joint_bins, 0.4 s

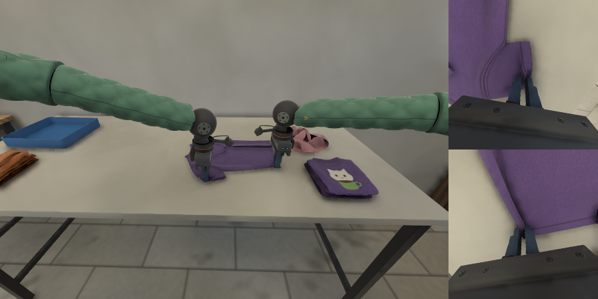R joints 108 50 -111 112 -82 80 -28, 719 -235 14, 0 0 -100, 100 -5 0, 10. L joints 116 31 -118 117 104 -68 -15, 652 42 15, 0 0 -100, -100 5 0, 11. Torso joints 461. Base. Camera 150 -5 442, 85 -3 -53, -4 -100 0

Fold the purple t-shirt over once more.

127 128 129 126 128 127 127 17 127 127 129 125 129 127 126 18 128 128 128 128
